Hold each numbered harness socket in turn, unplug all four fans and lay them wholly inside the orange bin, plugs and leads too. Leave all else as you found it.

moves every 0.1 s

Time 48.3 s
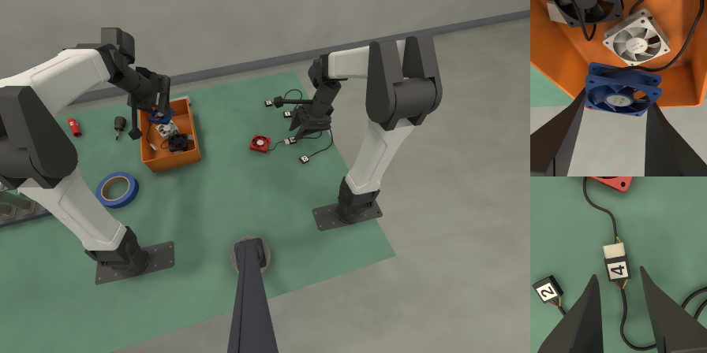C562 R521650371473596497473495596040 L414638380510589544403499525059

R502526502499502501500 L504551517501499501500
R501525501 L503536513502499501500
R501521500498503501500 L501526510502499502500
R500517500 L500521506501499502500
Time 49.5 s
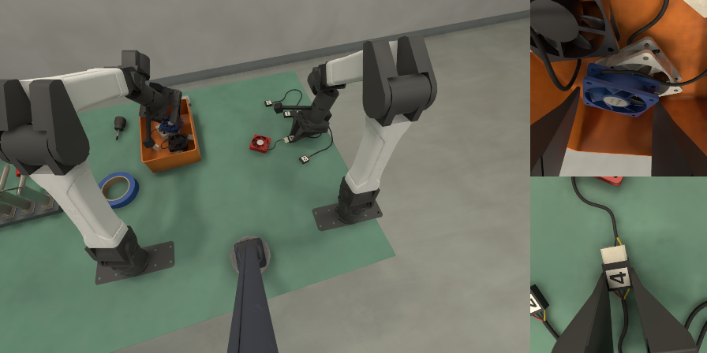C562 R521657372473596498474494596023 L414652384510589544403499525071

R500495496497502500500 L501482493
R500489498498501501500 L501462493
R499484499500501502500 L504442495499500500500
R498480498500499503500 L513429501505502498500
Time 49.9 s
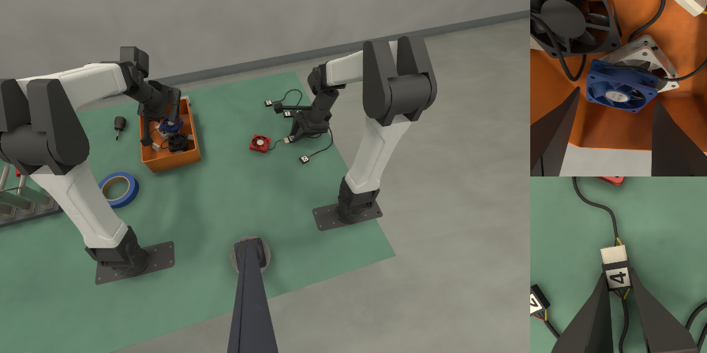C562 R521656371473596497474495596023 L414649382510591541403500525071

R497476498501498504500 L526426501509505496500
R496472498501497506500 L545439498513509494500
R496470497501496507500 L563455497515514492500
R496470495500495507500 L578471492516518490500
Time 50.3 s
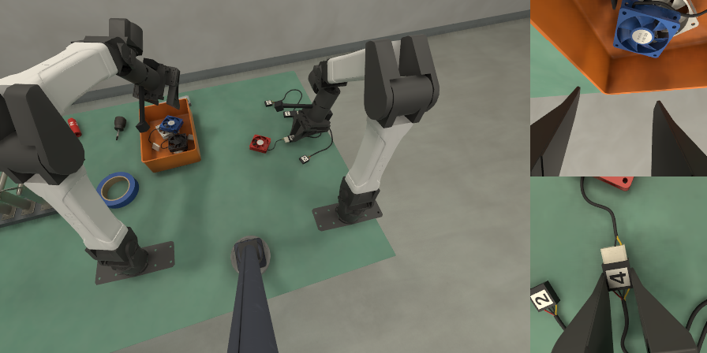C562 R521653370471596495473496596023 L422630385515585550405498531071

R496470492499494508500 L586484487517520489500
R495469489499494509500 L588490480517522488500
R495467487498493511500 L587489477518523487474
R494466487498493512500 L585485478520524485500
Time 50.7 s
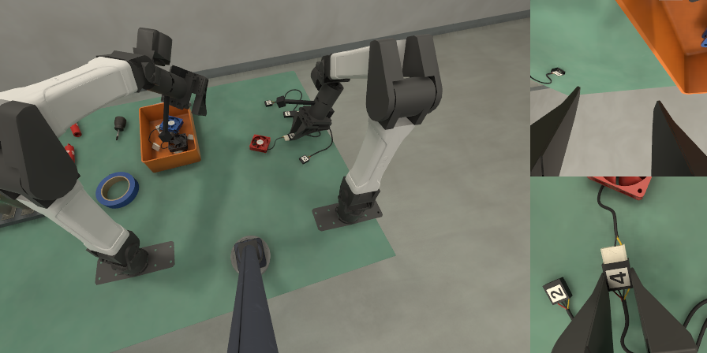C562 R520648367467594492469498595023 L446631377532579553414501550066

R494465488498493513500 L584483480521525484500
R494465489499493513500 L585484482521527483500
R494466489500493513500 L587488482520529484500
R495466489500494513500 L587497479518530484500
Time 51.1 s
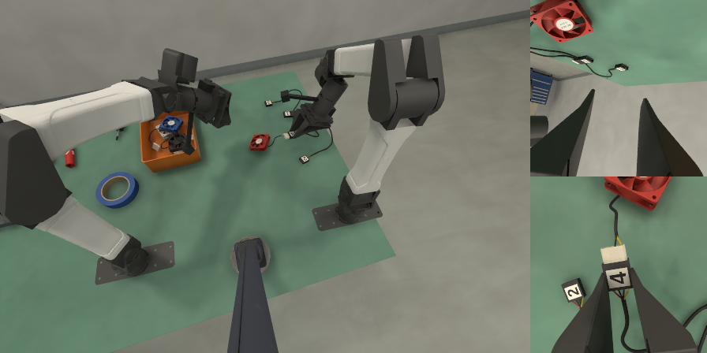C562 R519642365459590486464498593023 L469631369553567552428502570045

R495467490500494512500 L586504476516530485500
R495469492501495511500 L582507474514528486500
R495471494501496510500 L577508475511525487500
R496475495502497509500 L571505483509520489500
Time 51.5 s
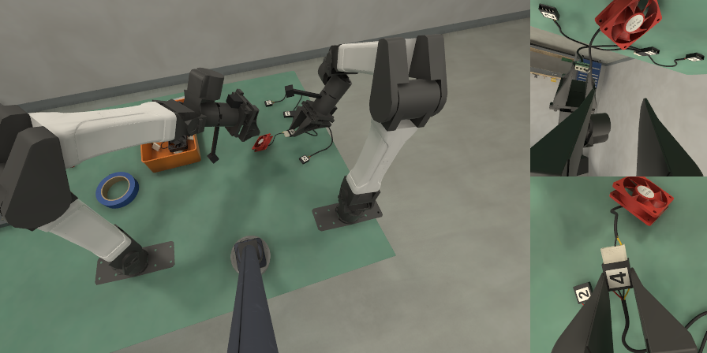C562 R519638363454587483461497592023 L489632361570555544447500585045

R497477496 L563500493507515490500
R498480498503498507500 L551501504505507493500
R499481499 L540500514504501495500
L530496516
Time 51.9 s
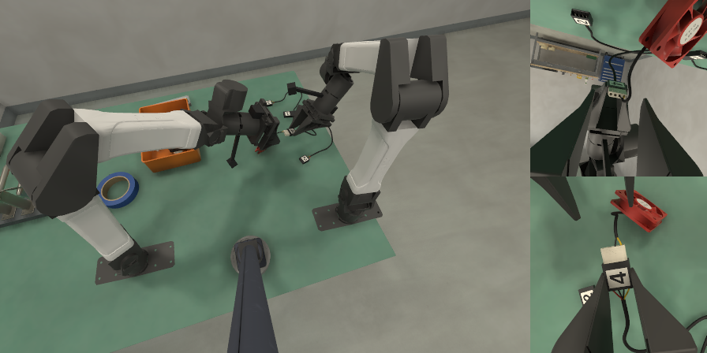C562 R518636361450585482460496592023 L504636357579550536459500591045

L521496514503497497500
L514497511
R498485501
hold
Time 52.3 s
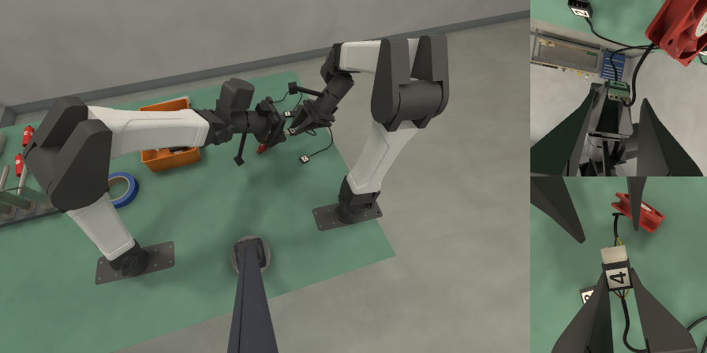C562 R519635361449584481460496591023 L509636359579548537458499591045

hold
hold
L513497505501501497491
L517496503501503495500
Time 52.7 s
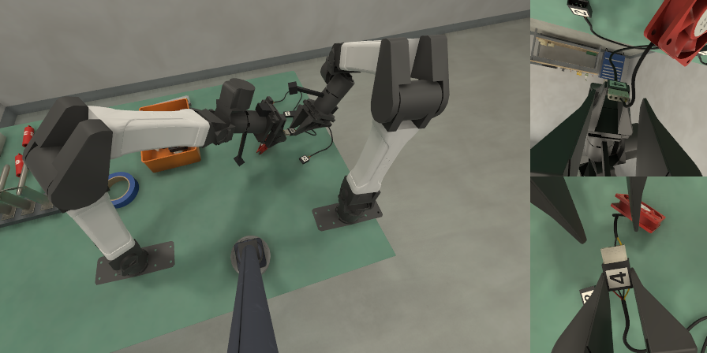C562 R518635361449584482460496591023 L509636360579548537458500591036

R499487502 L521497505501504494500
L522498505500505494500
L521498505
L519498505500504495464
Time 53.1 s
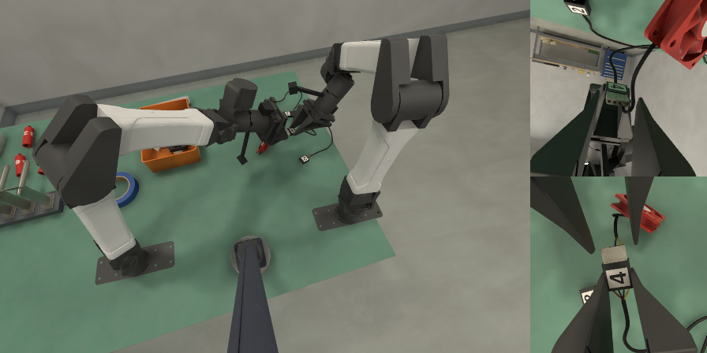C562 R519635361449584482460496591023 L511636361581547536459500591036

hold
R498487501
hold
R500490503504499501500 L509497502500502497500
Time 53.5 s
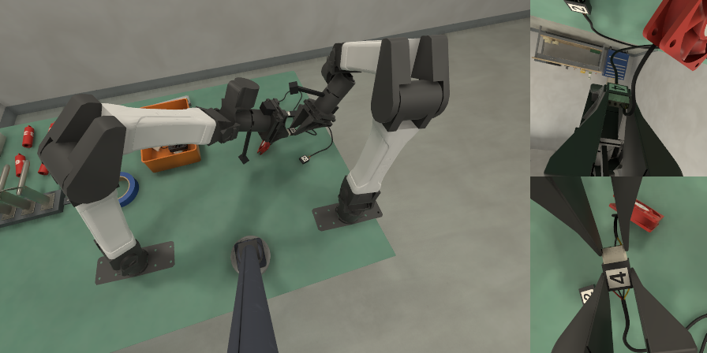C562 R520636362450585483460495591023 L512637362581547536459500591020

R514505517508500492500 L492502501497498501500
R531522532514501482500 L474507499493494506500
R547534544518502473500 L463512498490491509500
R562542554521504465500 L455516494488490512500
R575546561524505458500 L448519492485489514500
R584548567526506453500 L443521491484488515500
R586548567526507453500 L443521490
R585547567 L444520490484489515500
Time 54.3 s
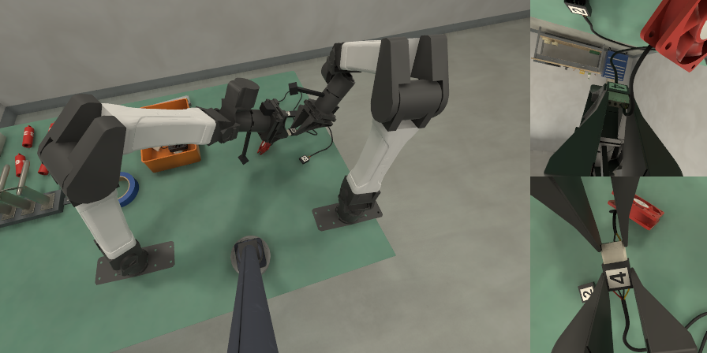C562 R523639364456589486459495591023 L510638362579550536458502591020

hold
R557527549518505470500
hold
hold
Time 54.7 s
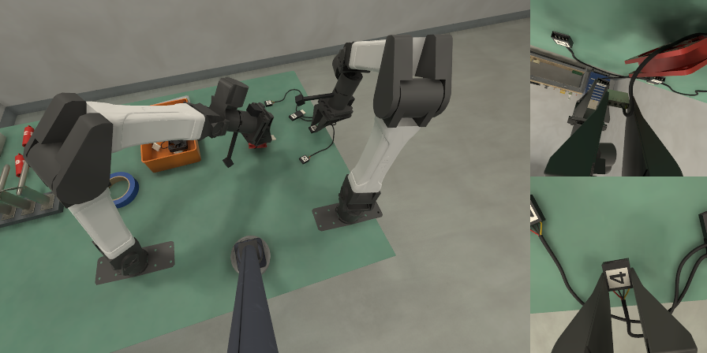C562 R540648376484599503463491593023 L499643361571561535451507587020

L492497495
R505501512
hold
R499501510502500499500 L494497497499498502500
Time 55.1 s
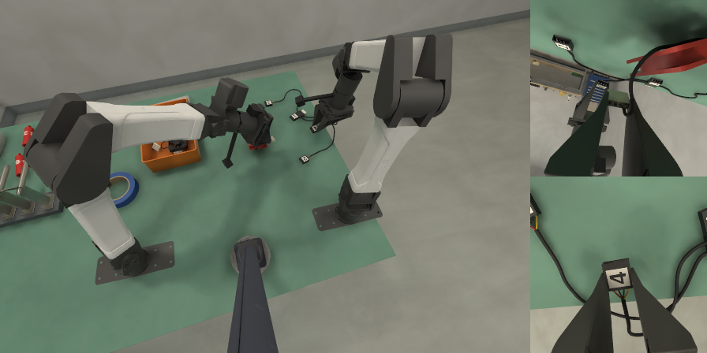C562 R541648376487599504463492593023 L499643361571562534451507587020

R483504504499502508500 L495507495498503508500
R463508497495504518500 L496518492497508515500
R443508491491505528500 L497523488496513521500
R431510485487505533500 L499526486496517525500
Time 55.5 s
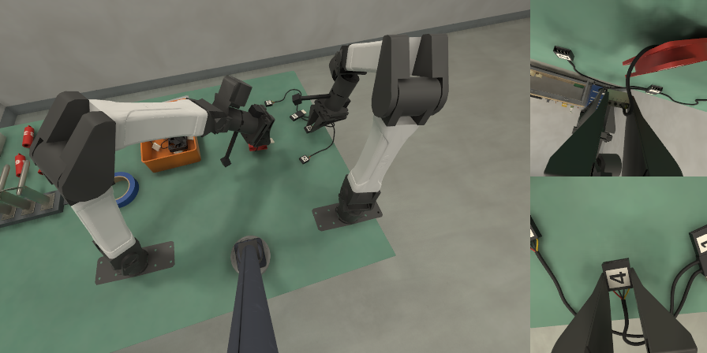C562 R536649376479598502465490593023 L498645360568567531454505589020

R436514482486504531500 L500529481496518525500
R450516485488504525500 L498530479495518524500
R469518491492503516500 L497528483496515520500
R483518495495502509500 L498525490498511515500
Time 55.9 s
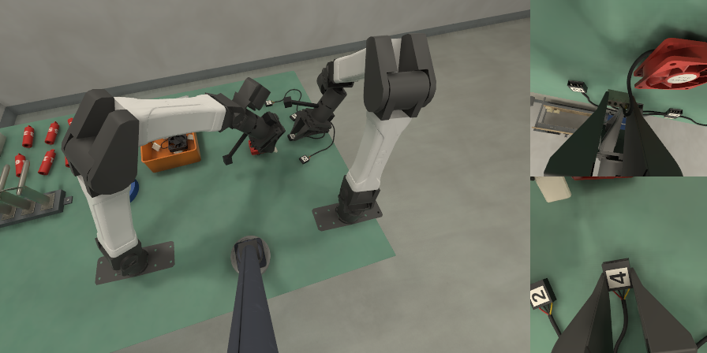C562 R521654370456590490468495595023 L501651356558579518470501595020

R491517498497502504500 L498524494
R494515498498501502517 L498524496500504506520
R495512497498501502500 L499520498
L499516499501501503500
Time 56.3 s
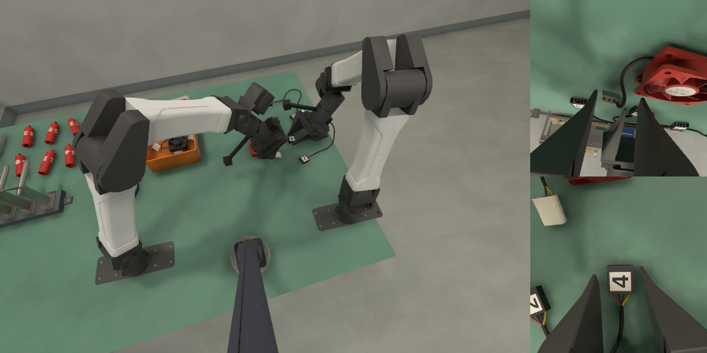C562 R520656370455589490468495595040 L501654354555582515473500596040

hold
R496504497
R496488497
R496469496497501502500 L498513498500501504500
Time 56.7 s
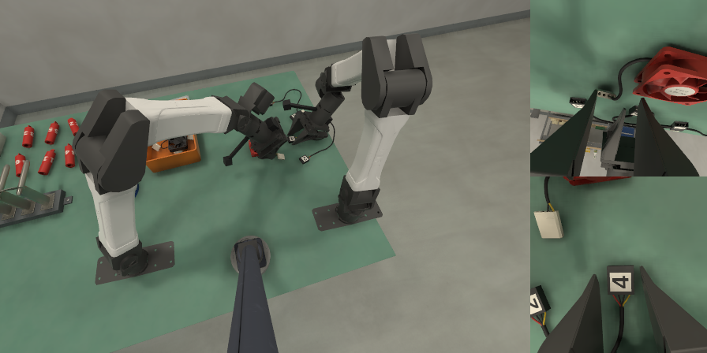C562 R520656370455589490468495595040 L501654355555582515473500596040

R496451494496501502500 L490507496498502509500
R498434494 L480500494495504515535
R503423494 L465494497491507525500
R511421489500501502500 L453489502489511533500
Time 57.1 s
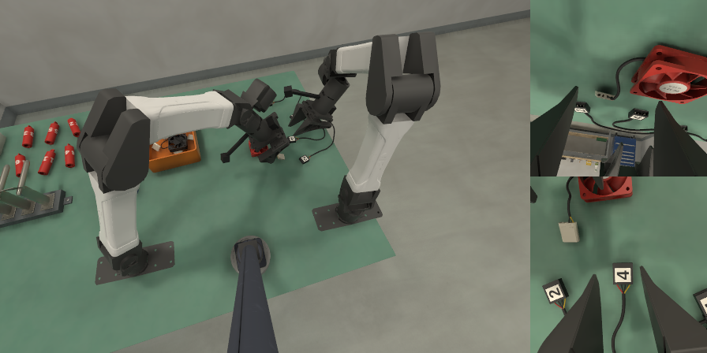C562 R520641371455589491469494595040 L498652355548587512476500597075

R520429482499503501500 L445489508487515537500
R528440478500505500535 L439496508486516538500
R528455481501505500500 L446504507488513532500
R522469486502504499500 L459508506491508523500
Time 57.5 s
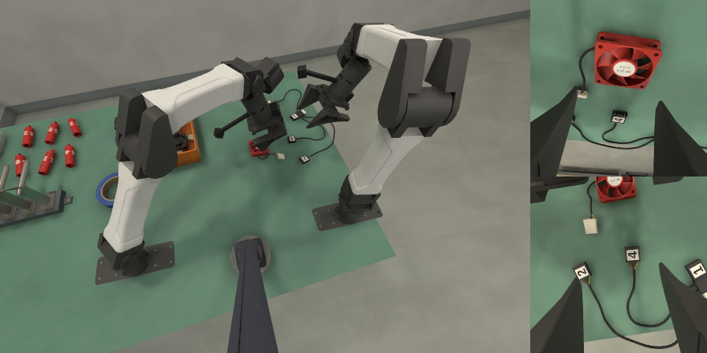C562 R528626368455589495475493597075 L490647363527596504487500599075

R513480492 L472508500494505515500
R507487496502500499500
hold
L490506500
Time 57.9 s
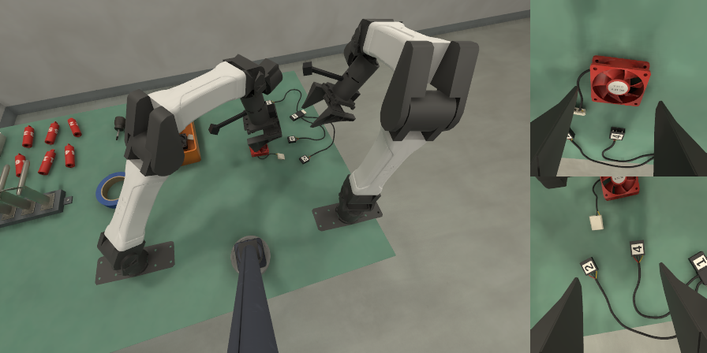C562 R529624366455589495477494597075 L486647362520598500489502599075

R503491499
L493506502499501504500
hold
hold
L499510501499496505500
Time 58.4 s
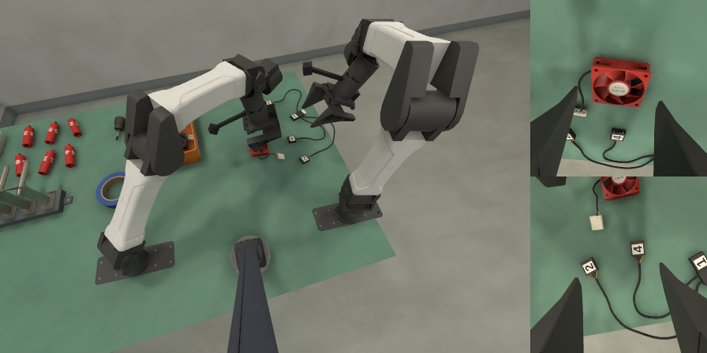C562 R529624366455589495477494597075 L486647362520598500490502599075

L504516500499492505500
L509526503500490505500
L511534505501490503500
L511532505502493502500
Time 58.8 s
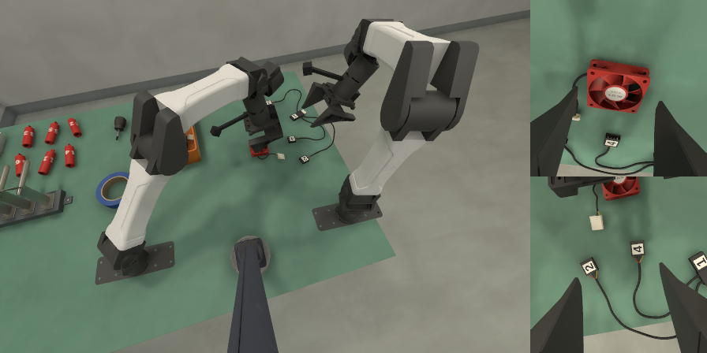C562 R529624366455589495477494597075 L487651362517598500484503599075

L511523506504496500500
L507517504
L502514501
hold
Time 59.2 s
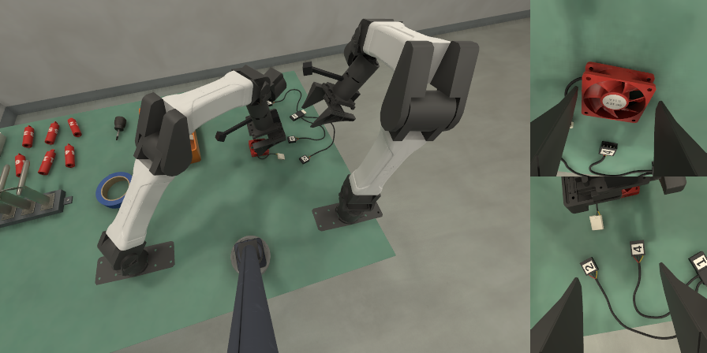C562 R529624366455589495477494597075 L489655363518598501481502598075

hold
hold
L503501502503500500481
hold
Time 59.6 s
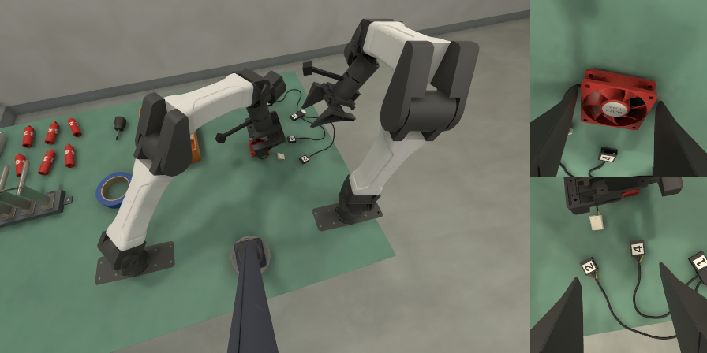C562 R529624366455589495477494597075 L489657363518598501481502598070

L502501501
L502501501502500501493
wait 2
L501498501
L500485500
L497470499503499500500
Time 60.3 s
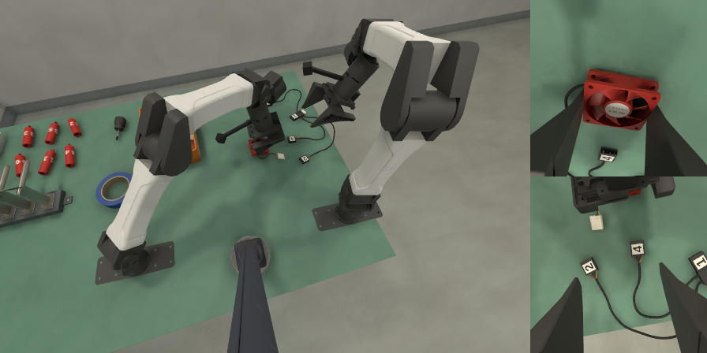C562 R529624366455589495477494597075 L489657363518598501481502598059

L492454500504498499500
L486440503506497498500
L480423506509496496500
L474410507512496495500
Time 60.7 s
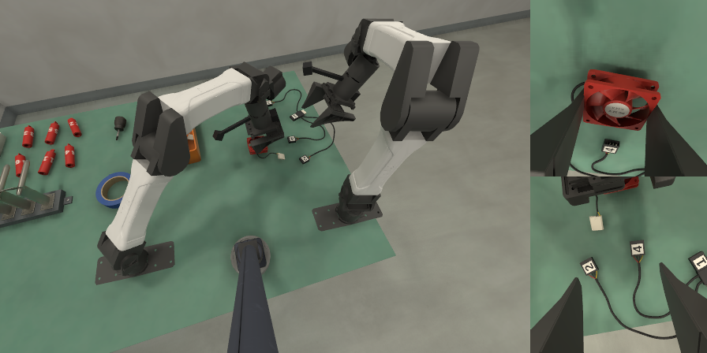C562 R529624366455589495477494597075 L487650362518598502480502598059

L463405508513495495500
L452408506513496496500
L443415503512496497500
L437423501512497498500
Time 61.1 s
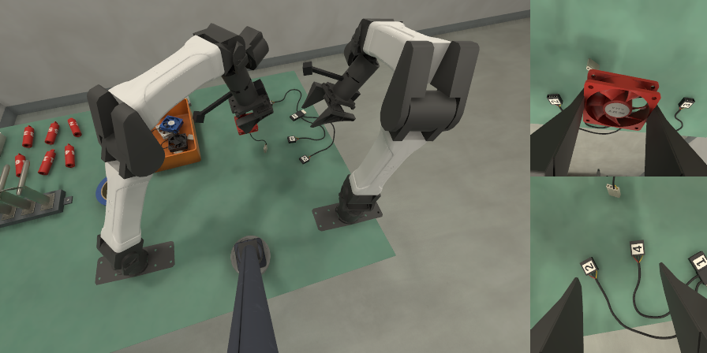C562 R529624366455589495477494597075 L478627365525596514475493597059

L432433499510497498500
L429445497508498499500
L425458497505498500500
L423470497503499500500
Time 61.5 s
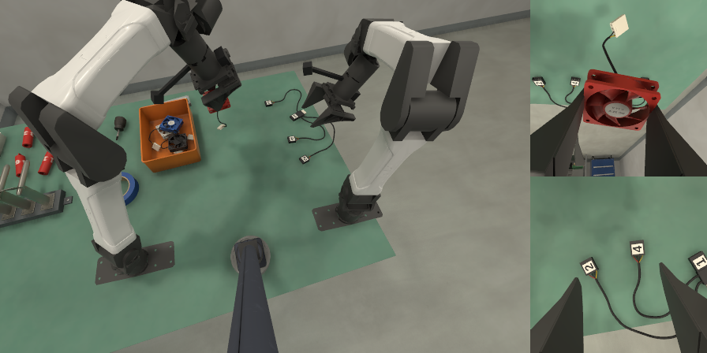C562 R529624366455589495477494597075 L459609367527593526469483593059

L422479498501500501500
L422485497500500501500
L425490495500500500500
L429493492500500500500
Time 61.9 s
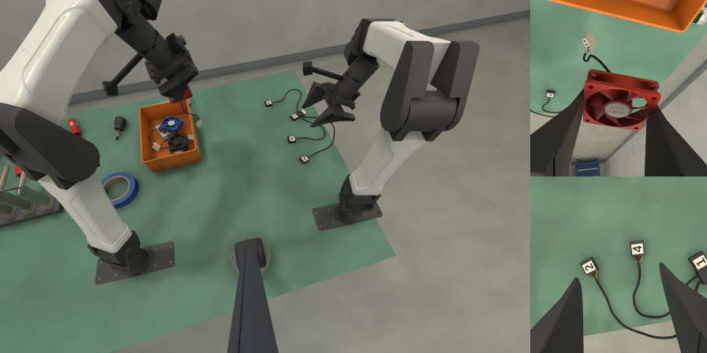C562 R529624366455589495477494597075 L435604370524592530463480591059

L438494489499500500500
L449494488500500499500
L465494488500501499500
L479495486500501498500
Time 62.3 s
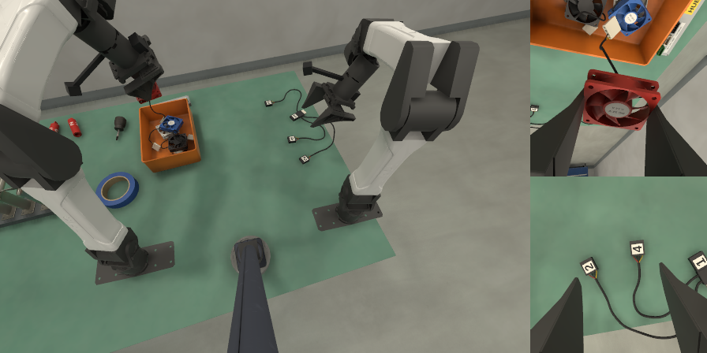C562 R529624366455589495477494597075 L416604370521593531459480589059

L491495488
L498495489500502498500
hold
hold
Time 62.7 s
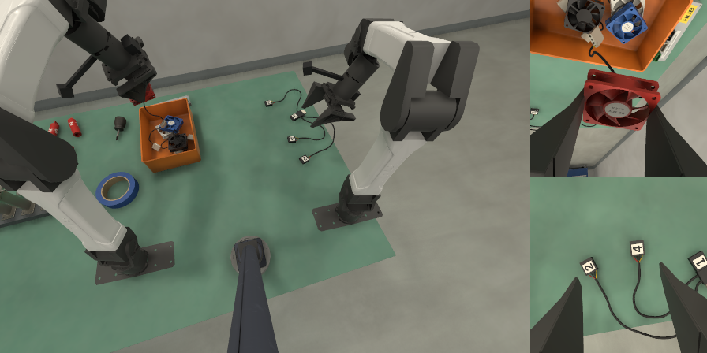C562 R529624366455589495477494597075 L414605369521593530459480589059

hold
L508493492501499498500
L516494491502497497500
L525499484500496498500
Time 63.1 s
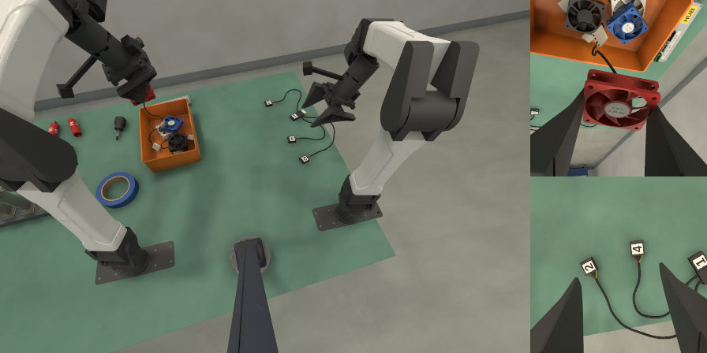C562 R529624366455589495477494597075 L414605369521593530459480589059

L530507479498496499500
L530519478495498500500
L524534482492499502500
L511554493488499503500
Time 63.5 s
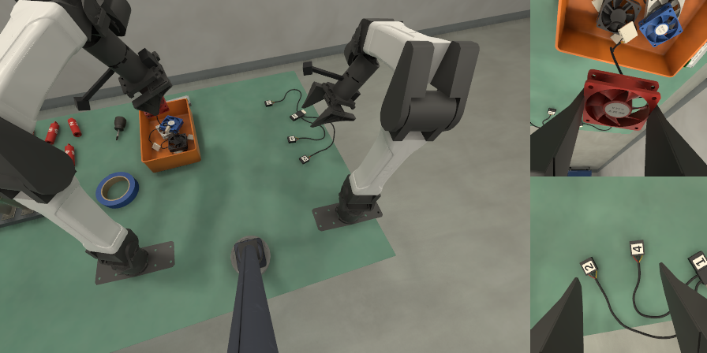C562 R529624366455589495477494597075 L424611361523595522459489590059

L502569504487500504500
L494575514490501502500
L489579520493502501500
L486573520497502499500
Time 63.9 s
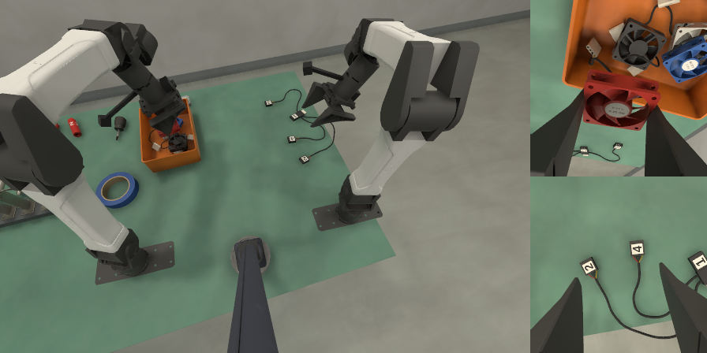C562 R529624366455589495477494597075 L424627359521597509459500591059

L484562518501501498500
L486549515503501498500
L491541510502501498500
L496532507501501498500
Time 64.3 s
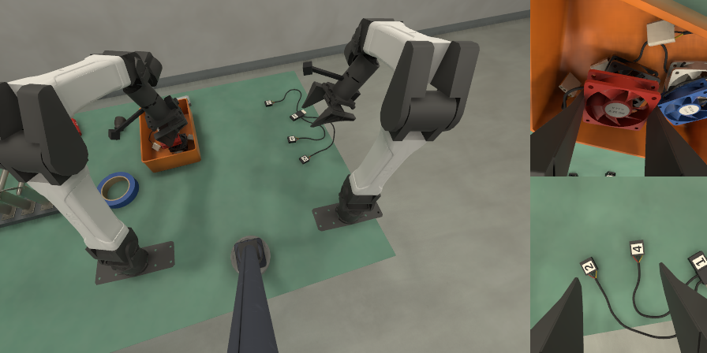C562 R529624366455589495477494597075 L419645361520598505459504591059

L498526505
L499521503500501498500
L499519501499500498512
hold
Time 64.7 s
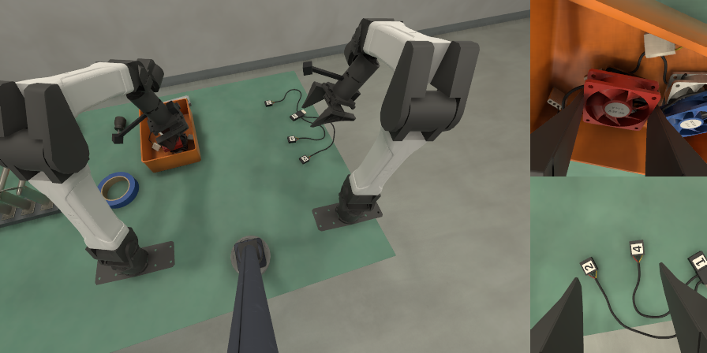C562 R529624366455589495477494597075 L419649361520598505459504591060

hold
L500513500
L500509499
L500493495496500498500
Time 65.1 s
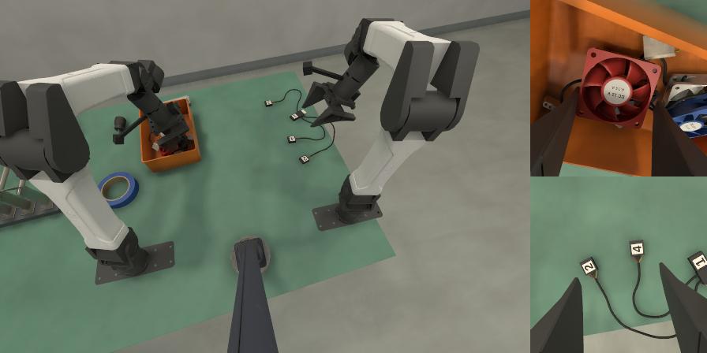C562 R530624366455589495477494597075 L418650362520598505459504591071

L500473492494501498500
L498447492496501499500
L494425495500502500500
L482420496507504504500
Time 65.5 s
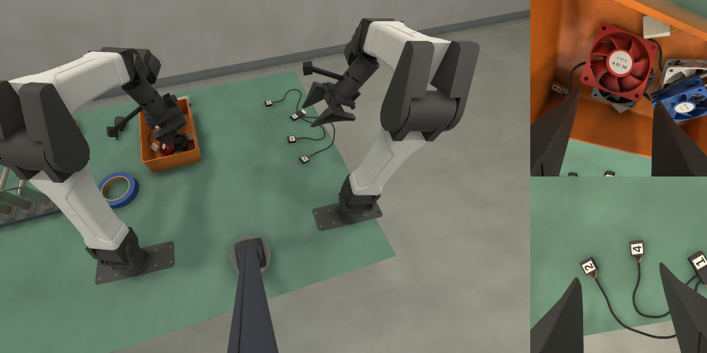C562 R530624366455589495477494597075 L419640363520598505460504591071

L467424492513505508500
L451436485518506513500
L441449481521506516500
L446465479517504515500
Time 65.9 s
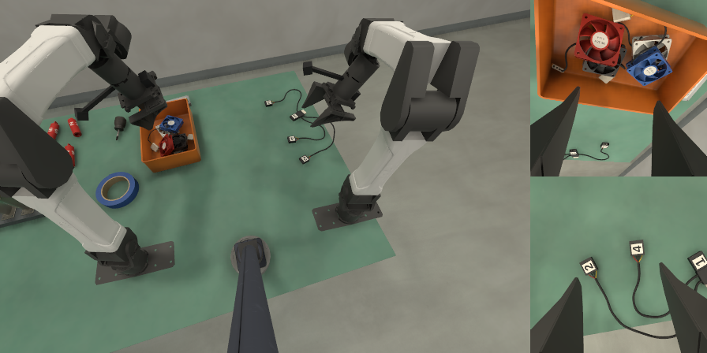C562 R530624366455589495477494597075 L412623362516597517462490592071

L459481479511502512500
L475491491
hold
hold
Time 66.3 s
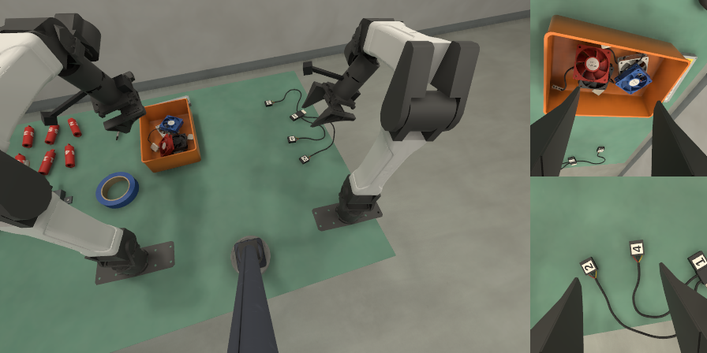C562 R530624366455589495477494597075 L401617355508596526465478591071

hold
L493497502
hold
L493497501
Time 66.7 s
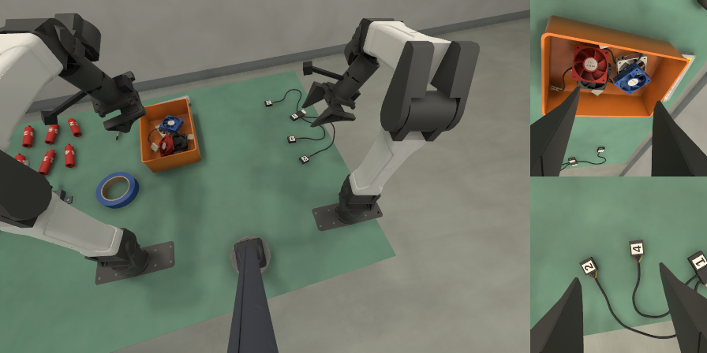C562 R530624366455589495477494597075 L401617356508596526466478591071

hold
hold
hold
hold
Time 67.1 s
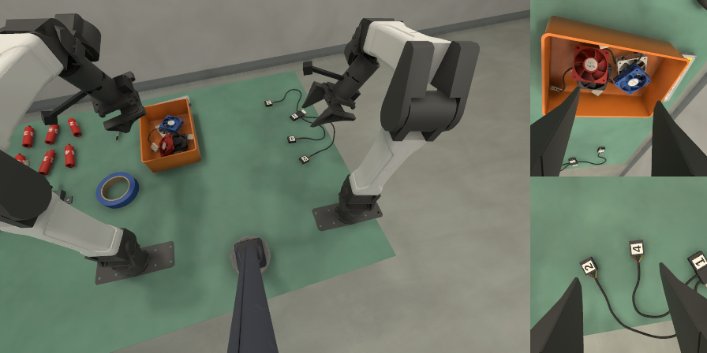C562 R530624367455589495477494597075 L401617356508596526466478591071

hold
hold
hold
hold
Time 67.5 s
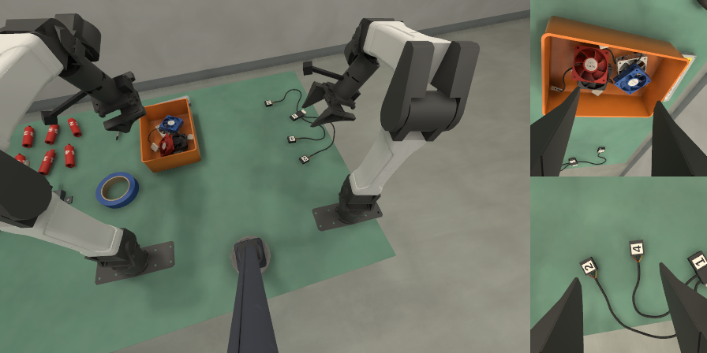C562 R530624367455589495477494597075 L401617356508596526466478591071

done
